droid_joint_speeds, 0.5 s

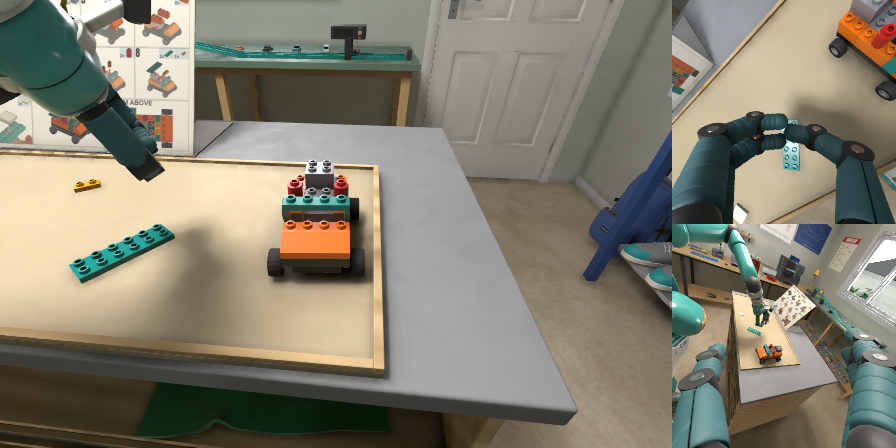R joints 11 56 53 139 124 -74 53, 290 -242 407, 45 86 -23, 84 -33 43, 126, tips 0 -75 146, 12 74 147, -12 74 147. L joints 98 74 -101 128 -126 59 -45, 470 220 107, 48 -2 -88, -61 -72 -31, 0, tips 0 9 130, 12 -5 130, -12 -5 130. Torso joints 472. Base. Head 5 35. Camera 195 8 239, 81 7 -58, 9 -100 0

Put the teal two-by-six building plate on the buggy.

[0.00, 0.00, 0.00, 0.00, 0.00, 0.00, 0.00, 0.00, 0.000, 0.000, 0.000, 0.000, 0.000, 0.000, 0.000, 0.000, 0.000, 0.08, 0.00, -0.01, -0.41, 1.04, 0.09, -0.67, 1.00, 0.000, 0.003, -0.001, 0.000, 0.000, -0.001, 0.000, 0.000, -0.001, 0.000, 0.000, 0.000, 0.000, 0.00, 0.00]
